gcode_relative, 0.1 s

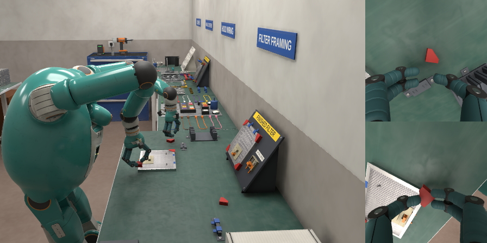R 303 4 47, 12 7 -99, -86 -49 -14, 17, tips 0 -18 130, 12 16 131, -12 16 131. L 466 354 51, 6 10 -99, 56 82 12, 24, tips 0 21 130, 12 -20 131, -12 -20 130. Base. Camera 409 -1377 676, 6 95 -30, 100 -6 0

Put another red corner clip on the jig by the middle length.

T1 G91 G1 X-3.9 Y8.9 Z0.5 A-0.2 B-0.1 C3.6 S2.0
T2 G91 G1 X0.8 Y5.3 Z0.1 A0.3 B-0.1 C8.1 S24.2
